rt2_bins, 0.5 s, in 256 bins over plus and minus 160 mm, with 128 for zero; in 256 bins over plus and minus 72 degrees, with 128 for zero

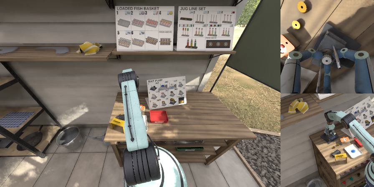R 71 -656 69, 1 0 -100, 21 -98 0, 31, tips 0 -21 132, 21 12 132, -21 12 133. Base. Head -90 38. Camera -25 123 718, 0 -79 -61, -100 0 0

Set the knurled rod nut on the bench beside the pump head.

0 128 128 130 128 128 126 199 128 129 128 127 127 128 130 127 128 128 128 128 128 128
